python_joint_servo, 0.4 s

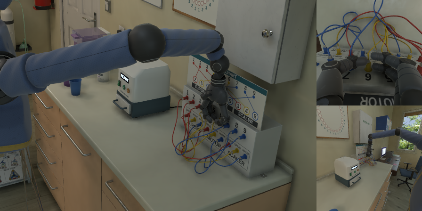R joints 119 35 -126 83 -72 24 33, 896 -326 1062, 4 1 -100, -22 97 0, 8, tips 0 -15 157, 15 12 158, -15 18 159. Torso joints 685. Base. Camera 80 -1747 1909, 33 84 -44, 94 -34 5
arm.servo_j([2.073, 0.605, -2.194, 1.455, -1.257, 0.414, 0.574])
arm.gripper.move(0.008)
arm.move_thumb(0.000, -0.015, 0.157)
arm.move_index(0.015, 0.012, 0.158)
arm.move_middle(-0.015, 0.018, 0.159)
torso.move(0.685)
base.move(0.000, 0.000, 0.000)

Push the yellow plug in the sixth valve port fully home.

arm.servo_j([2.071, 0.597, -2.196, 1.441, -1.255, 0.416, 0.566])
arm.gripper.move(0.021)
arm.move_thumb(0.000, -0.023, 0.159)
arm.move_index(0.015, 0.016, 0.160)
arm.move_middle(-0.015, 0.025, 0.160)
